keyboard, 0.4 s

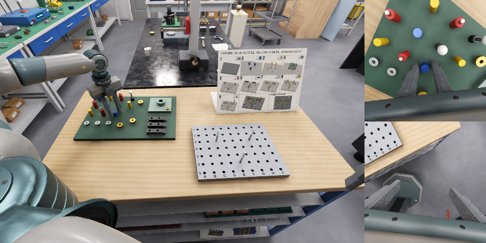R 429 351 126, 0 100 0, 86 0 -51, 128. L -325 540 599, 0 100 0, 74 0 67, 34. Base. Head 31 45. Camera 575, 0 71 71, 100 0 0

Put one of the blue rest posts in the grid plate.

L> f1 x34
